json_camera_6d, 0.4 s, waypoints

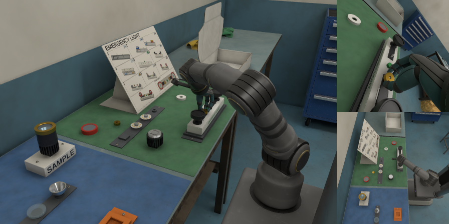R 134 -7 1112, -1 88 47, 68 -34 65, 18, tips 13 24 104, 20 55 105, 5 56 105. Base. Camera 1357, 1 -88 -47
{"arm": {"position": [0.134, -0.007, 1.112], "rotation": [-0.735, -0.328, 0.594, 0.678, -0.342, 0.651], "gripper": 0.018, "thumb": [0.013, 0.024, 0.104], "index": [0.020, 0.055, 0.105], "middle": [0.005, 0.056, 0.105]}, "base": [0.000, 0.000, 0.000]}

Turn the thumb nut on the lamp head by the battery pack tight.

{"arm": {"position": [0.134, -0.006, 1.112], "rotation": [-0.979, -0.109, 0.174, 0.205, -0.456, 0.866], "gripper": 0.023, "thumb": [0.013, 0.023, 0.104], "index": [0.020, 0.059, 0.105], "middle": [0.005, 0.058, 0.105]}, "base": [0.000, 0.000, 0.000]}
